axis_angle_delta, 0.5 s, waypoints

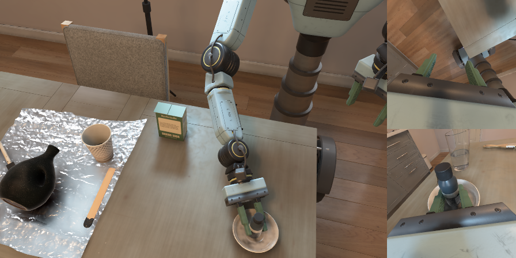R 691 -98 39, 82 46 -33, 49 -87 0, 32. L 443 97 281, -1 1 -100, -71 -70 0, 70. Camera 1051 -162 824, -63 -17 -76, -26 97 -1

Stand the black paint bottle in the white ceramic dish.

right position: -0.1 0.0 -0.2; rotation: -0.25 0.97 -0.04 0.5; gripper: 6.4
left position: 0.1 0.0 -0.1; rotation: -0.49 0.84 0.22 0.1
